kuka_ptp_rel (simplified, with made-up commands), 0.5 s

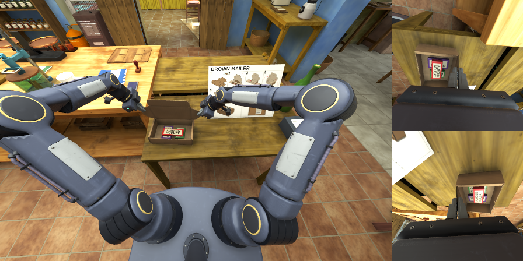R joints -1 41 20 93 -14 30 -60, 553 1 158, 28 49 -82, -96 18 -22, 2. L joints 30 29 22 83 -13 55 -92, 554 317 179, 26 -28 -93, 96 15 22, 2. Torso joints 585. Base. Head 2 54. Camera 45 3 704, 58 2 -81, 4 -100 0

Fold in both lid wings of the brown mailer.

R: PTP_REL {A1 -18.26, A2 -4.77, A3 -20.24, A4 14.88, A5 0.99, A6 -24.48, A7 20.85}
R: GRIP(0.2)
L: PTP_REL {A1 2.82, A2 -6.96, A3 -1.58, A4 14.37, A5 6.23, A6 -17.80, A7 10.77}
L: GRIP(0.3)
